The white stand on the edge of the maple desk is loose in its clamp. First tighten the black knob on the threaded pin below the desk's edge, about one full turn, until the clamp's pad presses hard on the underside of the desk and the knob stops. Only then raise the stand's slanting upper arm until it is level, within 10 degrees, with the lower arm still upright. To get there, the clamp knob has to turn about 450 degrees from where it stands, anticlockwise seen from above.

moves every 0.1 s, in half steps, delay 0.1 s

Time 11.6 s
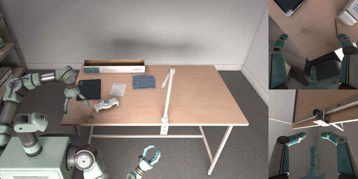C539 R539782446564443551456418464049t500468647i528516646m472516646e488787352 L406725491500600500600500502142t500582647i571459647m429459647e339675470

R501494579487542506500
R502500605490556503500
R503500620494566498500
R504500617498570493500
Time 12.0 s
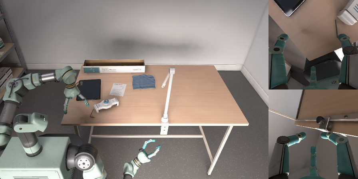C539 R540781458576447538451415481049t500468647i528516646m472516646e480796365 L406725491500600500600500502142t500582647i571459647m429459647e339675470

R506496600501570492500
R508496584503570491500
R506494564503564491500
R506492549503560491500 L499498497
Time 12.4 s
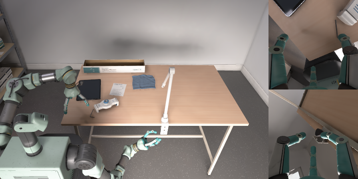C539 R541781474582443505443418502049t500468647i528516646m472516646e467804402 L406725491500600500600500502142t500582647i571459647m429459647e339675470

R505492534503552491500
R507490522503548491500
R508492514503542491500
R506492506503538492500
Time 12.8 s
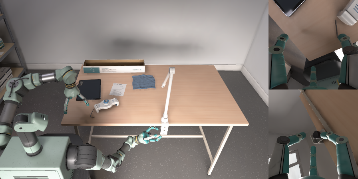C539 R542781479576438480441421519049t500468647i528516646m472516646e466796430 L406725491500600500600500502142t500582647i571459647m429459647e339675470

R503492503503526497500
R501492498503514499500
R499494497
hold
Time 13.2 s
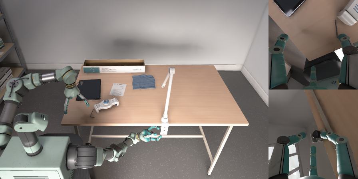C539 R543780480571437468443422526049t500468647i528516646m472516646e470785443 L406725491500600500600500502142t500582647i571459647m429459647e339675470

hold
hold
R514482492
R528468487
R538460482
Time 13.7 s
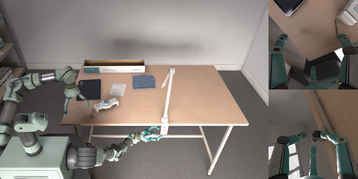C539 R543780480571437468443422526049t500468647i528516646m472516646e471785443 L406725491500600500600500502142t500582647i571459647m429459647e339675470

R537462481t500501500
R529470485t500504499i495497499m505497499
R521476489t500504500i497498500m503498500
R512482491500498500500t500511500i491495500m509494500
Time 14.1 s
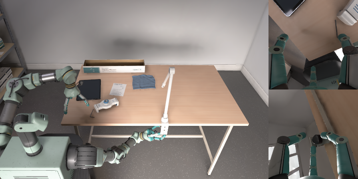C539 R550774477571437468443422526047t500469647i528516646m473516646e473787440 L406725491500600500600500502142t500582647i571459647m429459647e339675470

R505488493499496497500t500506500i495497500m505497500
R499492496499494497500t500509497i489494496m511493496
R499494497499492497500t500513493i481489489m520489489
R501494498498478493500t500520489i472484482m529484482e509522458
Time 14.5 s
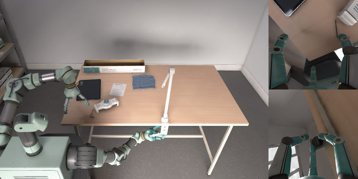C539 R551772476571436469442423525032t500478646i522512646m478512646e473788438 L406725491500600500600500502142t500582647i571459647m429459647e339675470

R501498496496462488500t500515492m528486483
R503502492495446483500t500507496i474489485
R505504493497434480500t500500501i475491485m527491484
R504506495499422480500t500498502i475492486m526491485
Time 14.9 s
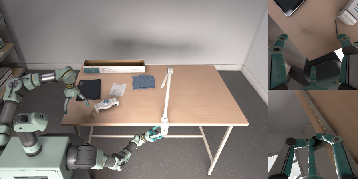C539 R551771476571432483433427516015t500496636i520506644m479505645e475793428 L406725491500600500600500502142t500582647i571459647m429459647e339675470

R504506495499412480500i476492486m526492485
R503506497502404484500t500498501i476492487m525492486
R503504497503398486500i477493488m524492487e599468385
R503504499503394492500t500498500i478493488m524493487
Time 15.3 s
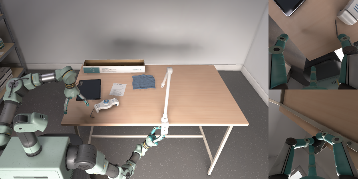C539 R552771477563423514426436482016t500494638i520505644m479506645e485796408 L406725490500600500600500502142t500582647i571459647m429459647e339675470

R503504499499392497500t500499500
R503504499495392502500m524492487
R501502498490394505500t500501500i476492487m526491486
R501502498485398505500t500502499i475491486m527490485
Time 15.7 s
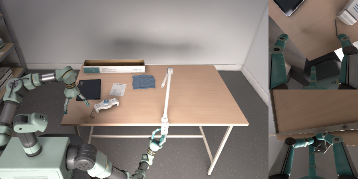C539 R551771477542421545447438441018t500493638i520506644m479507645e502787392 L406725490500600500600500502142t500582647i571459647m429459647e340675470

R501502498481402506500
R501502498477408504500
R501502498475416504500m526490485
R503502499477428500500i476491486m526491485
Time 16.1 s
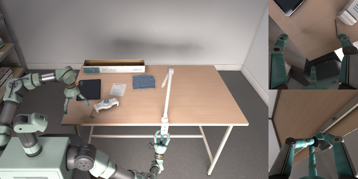C539 R551771477512427567487432428016t500494637i520506644m479506645e516773388 L406725491500600500600500502142t500582647i571459647m429459647e339675470

R503502499477440498500t500499501m525490486
R500502500484458498500t500493503i483494491m518494491
R498502499490474498500t500482507i497502499m503502499
R497504501t500476508i507508502m493508502
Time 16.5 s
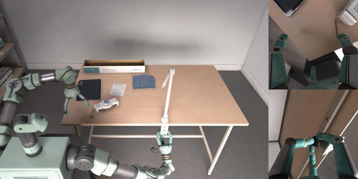C539 R551771477485435575512424437018t500493638i521506644m480507644e521766393 L406725491500600500600500502142t500582647i571459647m429459647e339676470

R497506501498498499500t500480506i508509502m491509502
R496506501506522500500i507509502m491508502
R496508501515544501500i504505501m495504501
R494508500523568500500i501502500m499501500e469546469
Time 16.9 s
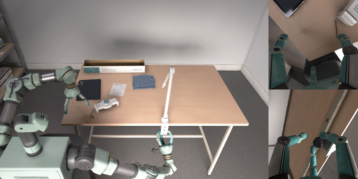C539 R551773478483436575514423438047t500469646i528515646m473515646e520766395 L406725491500600500600500502142t500582647i571459647m429459647e339675470

R495506502526582499500i499499500
R495502502525594496500
R497500503521604495500
R497498501515612493500
